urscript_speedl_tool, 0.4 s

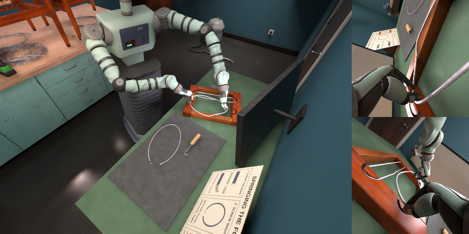R 101 776 813, 23 97 -6, 94 -24 -24, 0, tips 13 36 104, 14 45 106, 6 38 52. L 333 774 754, 44 89 -11, 25 0 97, 3, tips 13 -28 105, 13 -50 105, 5 -37 63. Base. Camera 834, 1 76 66, 100 -1 0

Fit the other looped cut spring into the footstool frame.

speedl(in_tool([0.025, -0.062, -0.017, 0.00, 0.00, 0.00]), a=5) # right
rq_move(255) # right
set_thumb([0.000, 0.000, 0.000]) # right
set_index([0.000, 0.000, 0.000]) # right
set_middle([0.000, 0.000, 0.000]) # right
speedl(in_tool([0.058, 0.023, -0.030, 0.00, 0.00, 0.00]), a=5) # left
rq_move(244) # left
set_thumb([0.002, 0.000, -0.003]) # left
set_index([0.000, 0.000, 0.000]) # left
set_middle([0.000, 0.000, 0.000]) # left
set_base([0.062, 0.023, 0.003])
